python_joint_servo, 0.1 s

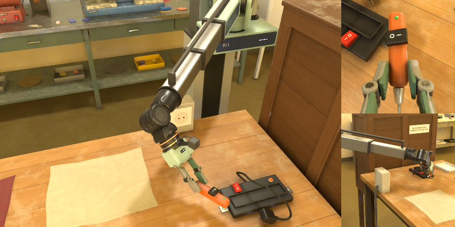R joints 42 83 196 200 46 -74 95, 821 -476 75, 60 39 -69, 55 -84 0, 25. Torso joints 654. Camera 1330 -720 750, -76 24 -60, 30 95 -1
arm.servo_j([0.729, 1.441, 0.196, 0.200, 0.808, -1.289, 1.659])
arm.gripper.move(0.025)
torso.move(0.654)

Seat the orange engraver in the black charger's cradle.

arm.servo_j([0.717, 1.446, 0.214, 0.219, 0.811, -1.435, 1.524])
arm.gripper.move(0.000)
